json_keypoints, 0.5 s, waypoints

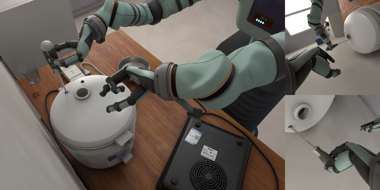R 742 -266 394, 91 -41 -8, 41 91 -2, 23, tips 12 19 105, 19 55 106, 4 55 105. L 723 -46 427, 85 -25 -47, 28 96 0, 15, tips 13 -20 104, 13 -59 105, 5 -37 62. Camera 834 185 778, -39 -45 -80, -76 65 1
{"right": {"points": [632.8, -216.3, 403.8, 732.8, -285.5, 394.1, 750.6, -246.1, 393.3], "thumb": [11.8, 19.5, 104.7], "index": [18.8, 55.4, 105.6], "middle": [4.3, 55.3, 105.2]}, "left": {"points": [621.1, -16.3, 483.3, 727.9, -29.3, 427.1, 717.9, -63.3, 427.1], "thumb": [12.8, -19.9, 104.4], "index": [12.6, -59.0, 105.0], "middle": [5.0, -36.8, 62.5]}}

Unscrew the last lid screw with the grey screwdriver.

{"right": {"points": [622.4, -263.9, 401.8, 741.1, -284.6, 391.4, 742.5, -255.4, 390.9], "thumb": [16.3, 37.6, 99.4], "index": [18.1, 44.9, 102.5], "middle": [4.4, 48.9, 102.9]}, "left": {"points": [621.5, -16.2, 482.8, 728.3, -29.3, 426.9, 718.5, -63.0, 427.0], "thumb": [13.0, -19.9, 104.4], "index": [12.4, -59.2, 105.0], "middle": [5.0, -36.7, 62.8]}}
